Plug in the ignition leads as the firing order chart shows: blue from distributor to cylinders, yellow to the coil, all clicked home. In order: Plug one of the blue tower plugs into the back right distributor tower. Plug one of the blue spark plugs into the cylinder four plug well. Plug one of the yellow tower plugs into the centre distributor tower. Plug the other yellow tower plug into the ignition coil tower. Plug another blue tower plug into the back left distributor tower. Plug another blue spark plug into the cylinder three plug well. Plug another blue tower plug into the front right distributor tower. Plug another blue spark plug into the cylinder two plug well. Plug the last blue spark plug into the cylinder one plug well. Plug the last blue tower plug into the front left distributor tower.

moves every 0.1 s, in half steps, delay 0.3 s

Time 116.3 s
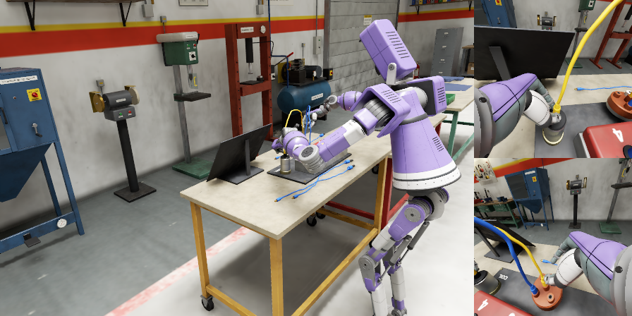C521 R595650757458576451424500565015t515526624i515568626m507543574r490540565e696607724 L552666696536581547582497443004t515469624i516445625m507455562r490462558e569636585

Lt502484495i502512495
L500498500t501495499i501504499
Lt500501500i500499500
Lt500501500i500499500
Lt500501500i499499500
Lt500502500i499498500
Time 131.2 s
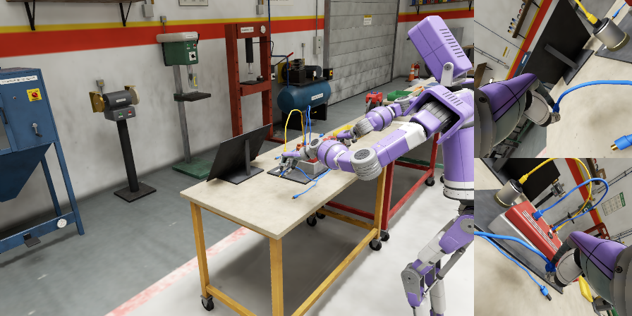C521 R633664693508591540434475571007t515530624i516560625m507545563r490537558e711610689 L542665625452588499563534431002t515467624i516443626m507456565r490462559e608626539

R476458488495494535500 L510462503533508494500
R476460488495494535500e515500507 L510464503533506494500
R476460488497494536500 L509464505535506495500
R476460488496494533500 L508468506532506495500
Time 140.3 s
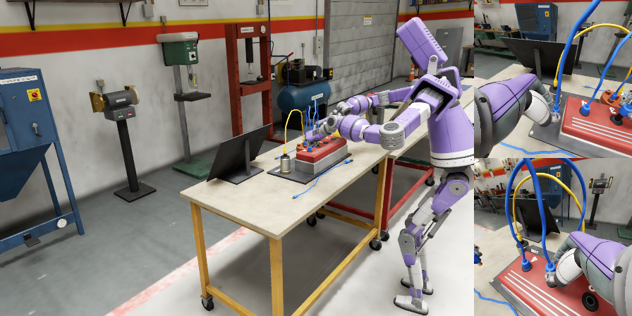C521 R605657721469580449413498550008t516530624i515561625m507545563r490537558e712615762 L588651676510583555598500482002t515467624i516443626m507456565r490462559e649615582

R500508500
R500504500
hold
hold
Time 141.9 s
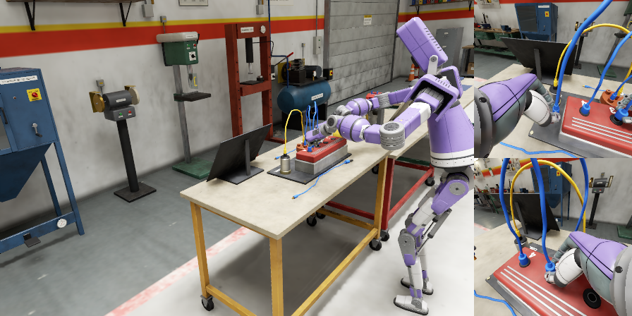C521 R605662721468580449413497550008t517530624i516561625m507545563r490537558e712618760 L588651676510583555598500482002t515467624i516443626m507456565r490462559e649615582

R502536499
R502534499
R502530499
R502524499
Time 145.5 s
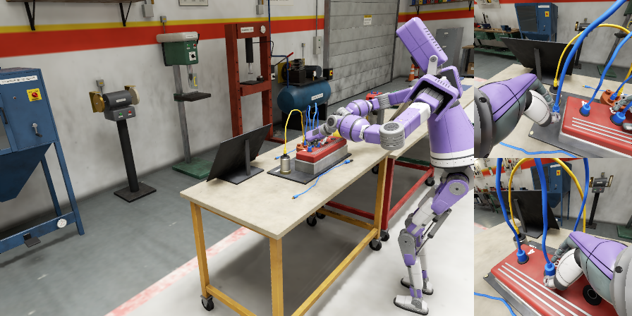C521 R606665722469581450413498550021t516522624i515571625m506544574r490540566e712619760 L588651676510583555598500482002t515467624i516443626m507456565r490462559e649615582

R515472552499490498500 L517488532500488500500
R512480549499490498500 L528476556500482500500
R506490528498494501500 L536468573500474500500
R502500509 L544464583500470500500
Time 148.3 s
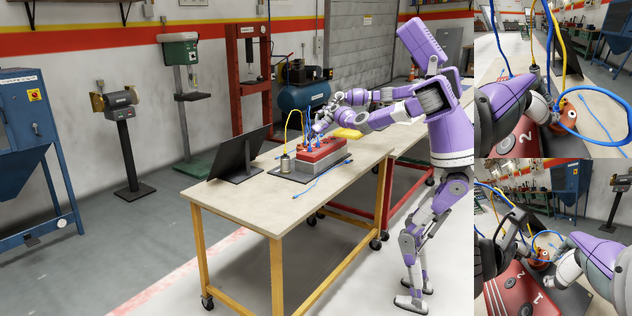C521 R622652769485578440403500525021t516522624i515571625m506544574r490540566e724612771 L599665749461583539570500571002t515467624i516443626m507456565r490462559e655627676

hold
hold
hold
hold
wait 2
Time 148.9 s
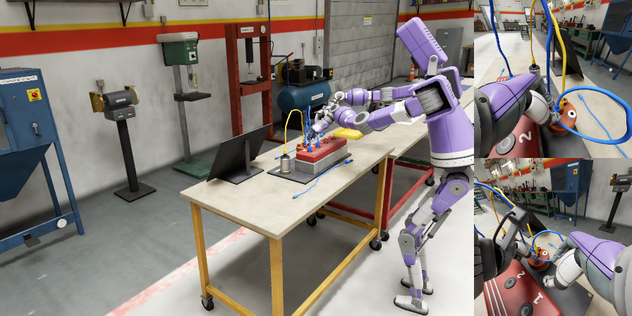C521 R622652769485578440403500525021t516522624i515571625m506544574r490540566e724612771 L599665749461584539571500571002t515467624i516443626m507456565r490462559e655627676

hold
hold
hold
hold
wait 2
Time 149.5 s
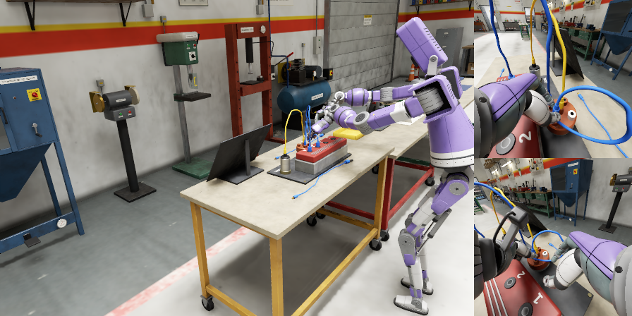C521 R622652769485578440403500525021t516522624i515571625m506544574r490540566e724612771 L599665749461584539570500571002t515467624i516443626m507456565r490462559e655627676

hold
hold
hold
hold
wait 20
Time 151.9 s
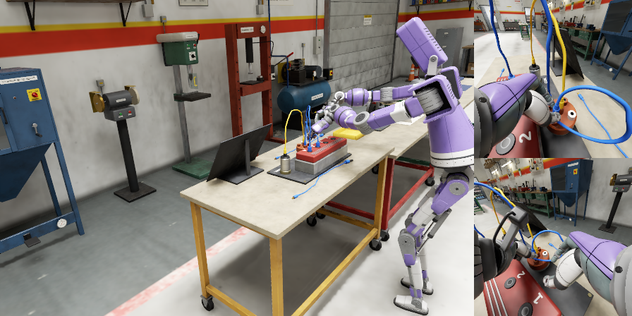C521 R622652769485578440403500525021t516522624i515571625m506544574r490540566e724612771 L599665749461584539570500571002t515467624i516443626m507456565r490462559e655627676

hold
hold
hold
hold
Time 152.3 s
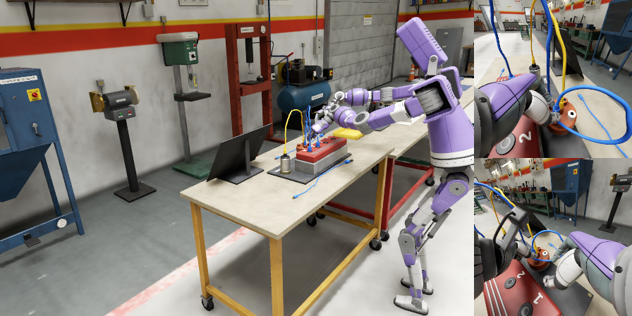C521 R622652769485578440403500525021t516522624i515571625m506544574r490540566e724612771 L599665749461584539570500571002t515467624i516443626m507456565r490462559e655627676

hold
hold
hold
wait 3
L502506499505500504500
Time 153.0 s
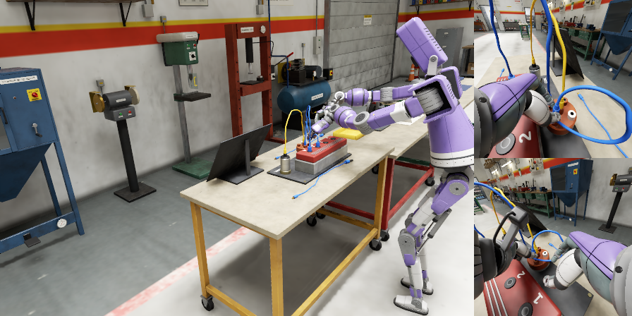C521 R622652769485578440403500525021t516522624i515571625m506544574r490540566e724612771 L599665749461584539571500571002t515467624i516443626m507456565r490462559e655627676

L503512498508500507500
L503510498506500505500
L503506500
L501506502
L500508500
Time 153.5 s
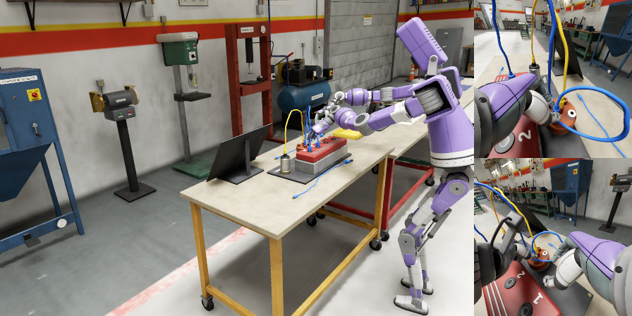C521 R622652769485578440403500525021t516522624i515571625m506544574r490540566e724612771 L599666749458581541570500571002t515467624i516443626m507456565r490462559e655629674

L500508500
L500508500
hold
hold
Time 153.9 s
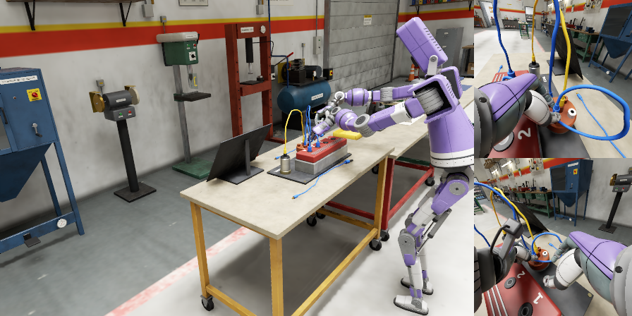C521 R622652769485578440403500525021t516522624i515571625m506544574r490540566e724612771 L599667749458580542570500571002t516467624i516443626m507456565r490462559e656630674

L501512502
L501516502
L503518500
L503520500
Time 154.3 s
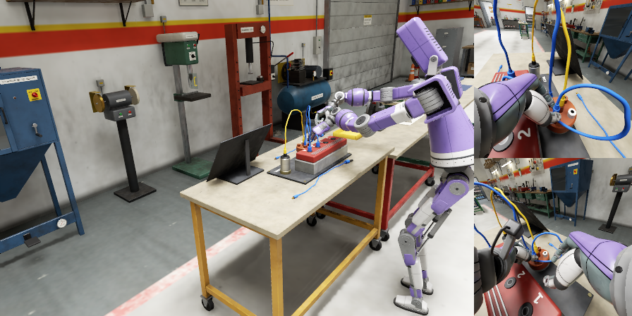C521 R622652769485578440403500525021t516522624i515571625m506544574r490540566e724612771 L599668749458580542570500571002t516467624i516443626m507456565r490462559e656630674

L501520502
L501522502498502497500
L501526502
L503528500
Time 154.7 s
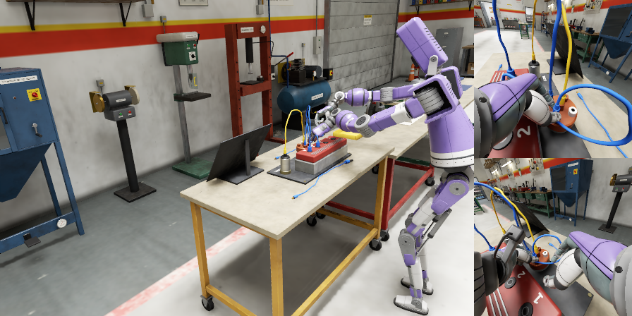C521 R622652769485578440403500525021t516522624i515571625m506544574r490540566e724612771 L599669749457580542570500571002t516467624i516443626m507456565r490462559e657630674

L501528502
L501530502
L502530503
hold
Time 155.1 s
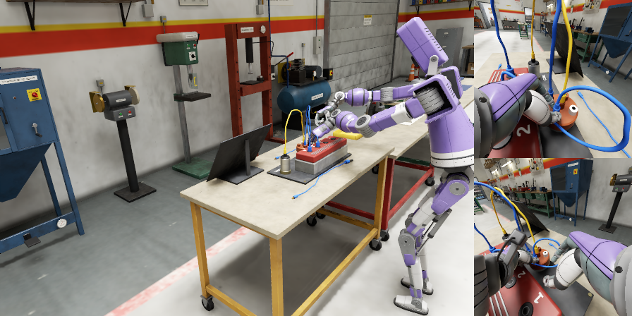C521 R622652769485578440403500525021t516522624i515571625m506544574r490540566e723612771 L599671749458580542571500570002t517466624i516443626m507456565r490462559e657631674

L502528503
hold
L502520503
L501510502
L498502501499500496500i502516494
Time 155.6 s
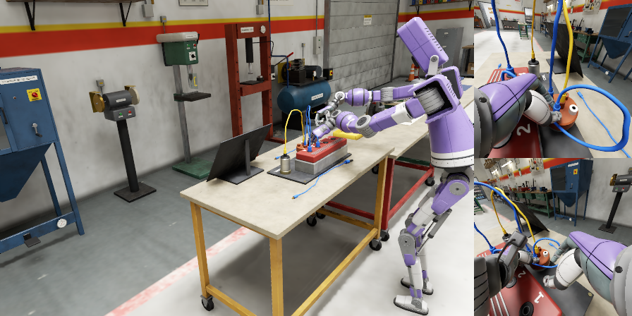C521 R622652769485578440403500525021t516522624i515571625m506544574r490540566e723612771 L599671749457580542571501570002t518466624i517442626m507456565r490462559e657631674

L500498500
L500498500
L500498500
hold
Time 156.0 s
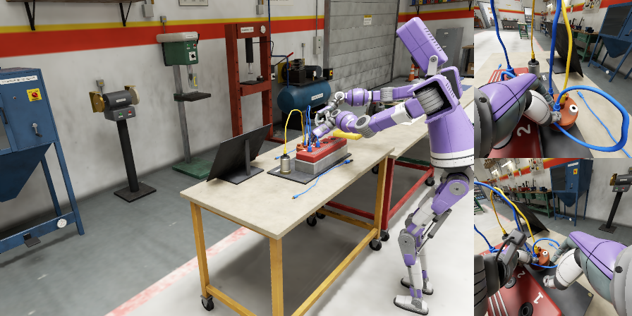C521 R622652769485578440403500525021t516522624i515571625m506544574r490540566e724612771 L599671749458581542571500570002t517466624i516442626m507456565r490462559e657631674

hold
Lt499502500i500499499m500501509r500499506
Lt498509500i499490499m499500510r500498508
Lt498511500i499488499r500498508
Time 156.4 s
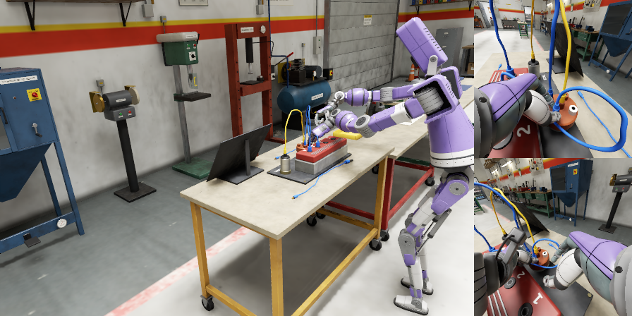C521 R622652769484578440403500525021t516522624i515571625m506544574r490540566e724612771 L599670749459581542571500570002t516466624i516442626m507456565r490462559e657631674

Lt499508500r500497506
Lt500502500i500497500r500499501
Lt501499500i500501500m500501500
hold
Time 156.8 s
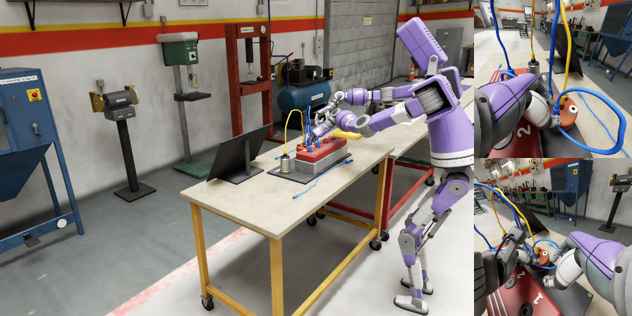C521 R622652769485578440403500525021t516522624i515571625m506544574r490540566e724612771 L599670749459581542571500570017t514476624i515431625m506456575r490460568e657631674

Lr500500499
Lr500500499
Lr500501498
Lm501500499
hold
Li500501501
Lm500499500r500500501
hold
Lr500499501
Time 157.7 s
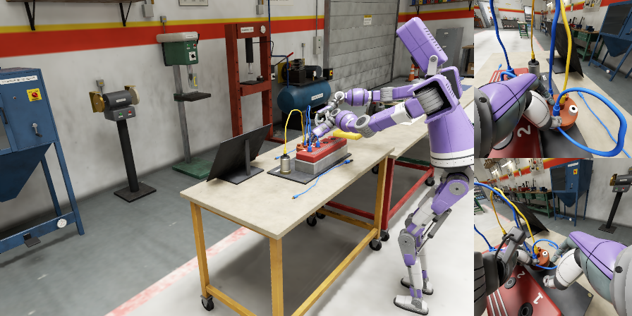C521 R622652769485578440403500525021t516522624i515571625m506544574r490540566e724612771 L599670749459581542571500570016t515475624i515432625m507457574r490460565e657631674

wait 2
L502498499m499500501
L505488496m499501501
L507476492r499500500
L510464490
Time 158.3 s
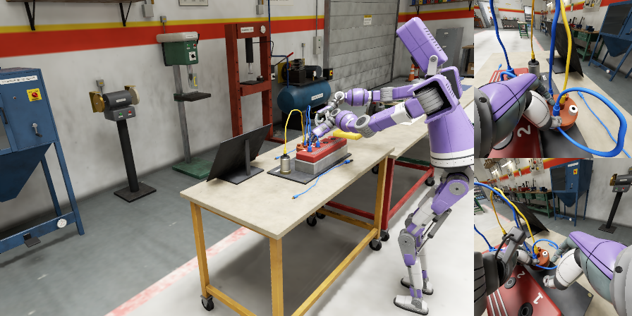C521 R622652769485578440403500525021t516522624i515571625m506544574r490540566e724612771 L599670749459581542571500570016t515475624i515432626m507456574r490459566e657631674

L511456489e483492485
R501500502 L512452486r501500500e482490486
R504498502503500500500 L513450487498502501500m500500499e483492485
R515492506508506504500 L509448485495508509500e481494482
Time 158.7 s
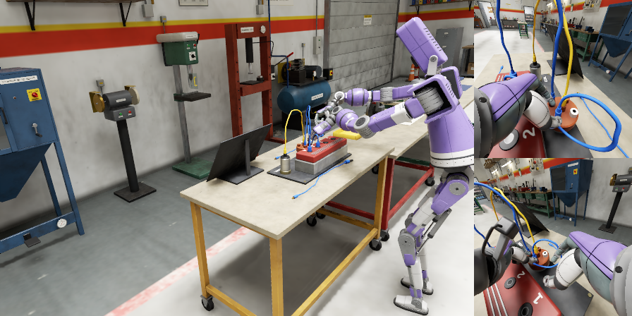C521 R622652769485578440403500525021t516522624i515571625m506544574r490540566e724612771 L601664747459581542571499570015t515475624i515433626m506457575r489459566e654630671

R526484508513510507500 L506442485493514518500m501499500e478492474
R530486510513510507500 L503444485493518523500m501499500e476490468
R526486508513510507500 L500450487491520525500
R528488506513510507500e551480526 L501458484490520526500r499501500
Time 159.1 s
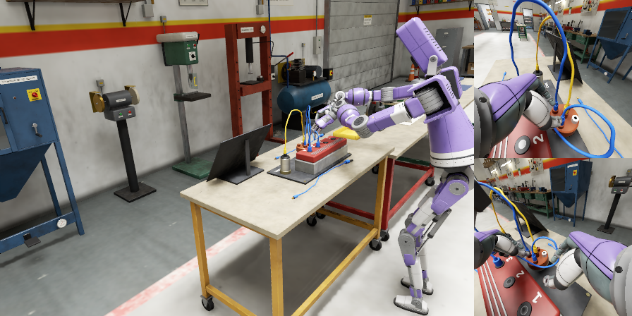C521 R623651770483580442404498526021t516522624i515571625m506544574r490540566e727612773 L603654745458580542573503568015t515475624i516433626m506457574r490459566e651629668

R529484508515510509500 L504466482490520526500
R534482512517512509500 L507474477490522526500
R536478510516514511500 L509482475491522525500r500500499
R537480509516514511500 L512492470491520525500m499500501
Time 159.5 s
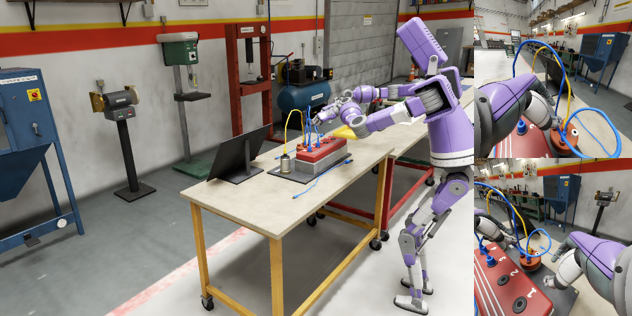C521 R630648773472585455407488534021t516522624i515571625m506544574r490540566e742608781 L604642741449574544581524554015t515475624i515433626m507456574r490460567e644627659

R537482509517512509500 L516500468491520525500
R540482512520514510500 L514508466491520525500e485498441
R543478513521516511500 L516512465491520525500
R544476514523518513500 L517512467492520522500
